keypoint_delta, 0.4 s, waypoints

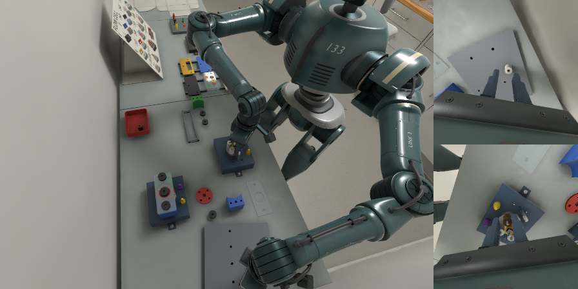R 113 628 419, 0 100 -1, -50 -1 -86, 24. L 120 630 43, 1 100 0, -54 1 -84, 28. Base. Camera 711, 3 83 56, 100 -4 0

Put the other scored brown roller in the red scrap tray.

R499504500501500500501500500 L500519492501499497498500499 B500500500
